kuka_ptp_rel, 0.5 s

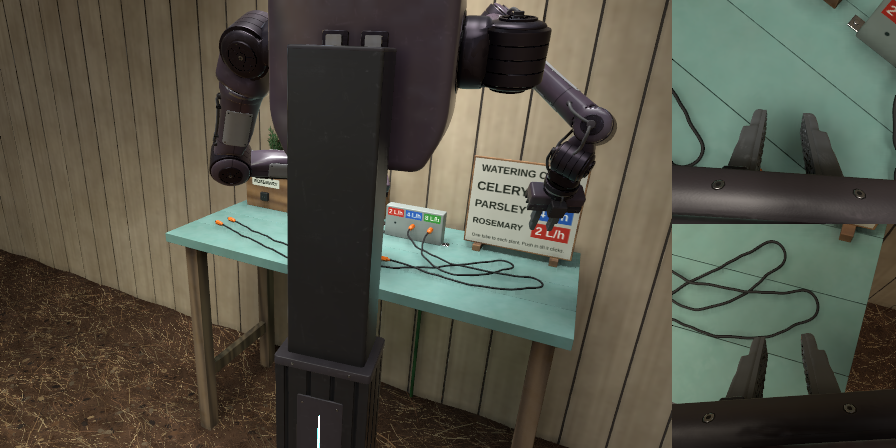R joints 101 -9 129 126 73 -38 -38, 385 -360 1019, 52 10 -85, 18 -98 0, 28. L joints 23 27 -66 105 34 -89 -125, 480 98 971, 48 23 -85, 42 -91 0, 28. Torso joints 894. Base. Camera -766 -199 1394, 90 27 -35, 30 -95 3

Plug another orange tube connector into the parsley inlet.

R: PTP_REL {A1 0.17, A2 -0.40, A3 0.12, A4 0.34, A5 -0.19, A6 -0.15, A7 0.16}
L: PTP_REL {A1 -0.35, A2 0.17, A3 0.38, A4 0.20, A5 -0.01, A6 0.20, A7 -0.21}
SET_base({forward 2.1, left -69.2, turn_left -0.08})
